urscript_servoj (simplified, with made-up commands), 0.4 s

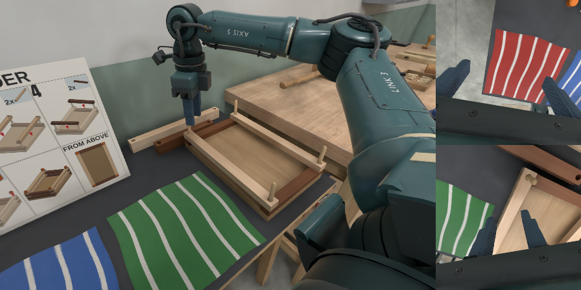R joints 111 51 -103 86 -77 94 -2, 506 -305 148, 0 0 -100, 59 -81 0, 38. L joints 114 71 -92 84 96 -111 14, 437 465 211, 0 0 -100, 0 -100 0, 110. Torso joints 284. Base. Head -39 38. Camera 96 -54 425, 61 -50 -61, -63 -78 0
right: servoj([1.9314, 0.8893, -1.7931, 1.5025, -1.3469, 1.6480, -0.0321])
right: rq_move(166)
left: servoj([1.9898, 1.2316, -1.6064, 1.4638, 1.6751, -1.9431, 0.2498])
left: rq_move(0)
set_torso([0.284])
set_base([0.000, 0.000, 0.0000])
set_head([-0.6791, 0.6613])

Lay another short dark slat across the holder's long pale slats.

right: servoj([1.9007, 0.7976, -1.7850, 1.3546, -1.3444, 1.6425, -0.3640])
left: servoj([1.9883, 1.2326, -1.6070, 1.4646, 1.6751, -1.9412, 0.2496])
